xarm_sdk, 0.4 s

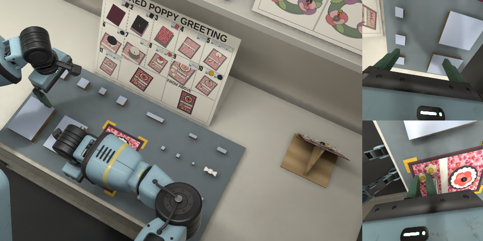R 389 27 27, 0 0 -100, 100 0 0, 16. L 543 220 101, 0 0 -100, -100 0 0, 110. Base. Camera 211 -362 1107, 37 20 -91, 48 -88 0
right.set_servo_cartesian([388.6, 26.5, 27.1, -179.9, 0.1, 90.3])
right.set_gripper_position(126)
left.set_servo_cartesian([542.5, 220.2, 100.6, 179.8, -0.1, -90.2])
left.set_gripper_position(850)
base.move(0.0, 0.0, 0.0)

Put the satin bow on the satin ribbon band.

right.set_servo_cartesian([389.3, 25.2, 38.5, -179.8, 0.1, 90.2])
left.set_servo_cartesian([542.6, 220.5, 100.5, 179.8, -0.1, -90.2])
